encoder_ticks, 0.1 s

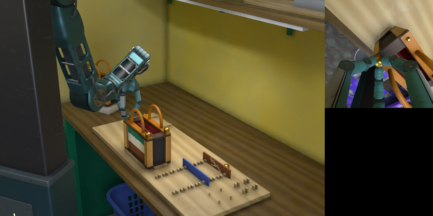R joints 11 10 99 40 -99 109, 450 1 169, -1 0 -100, -33 -94 0, 13, tips 0 -14 152, 13 7 152, -14 8 152. Torso joints 823. Base. Camera -843 -684 813, 85 36 -39, 38 -92 -1
2168,2164,3174,2502,918,3289,13,0,-14,152,13,7,152,-14,8,152,823,0,0,2048

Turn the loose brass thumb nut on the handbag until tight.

2136,2102,3244,2373,1111,3581,12,0,-15,152,12,7,153,-13,7,152,823,0,0,2048
